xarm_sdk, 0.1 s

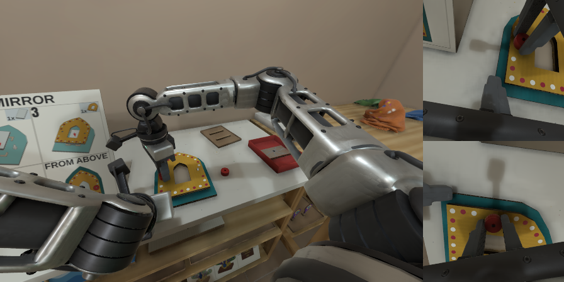R 441 -120 41, 0 -1 -100, 100 5 0, 26. L 374 -61 23, 64 -21 -74, -31 -95 0, 0. Base. Head -37 32. Camera 112 -53 342, 68 -51 -53, -60 -80 0
right.set_servo_cartesian([441.1, -120.3, 40.8, 179.9, 0.5, 92.8])
right.set_gripper_position(202)
left.set_servo_cartesian([373.8, -60.7, 22.8, 179.9, -42.3, -18.1])
left.set_gripper_position(0)
base.move(0.0, 0.0, 0.0)
head.move(-36.5, 31.7)

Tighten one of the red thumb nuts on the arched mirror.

right.set_servo_cartesian([441.8, -119.4, 39.8, 179.6, 0.1, 91.9])
right.set_gripper_position(0)
left.set_servo_cartesian([373.5, -60.6, 20.3, 179.9, -41.9, -18.1])
base.move(0.1, 0.0, 0.0)
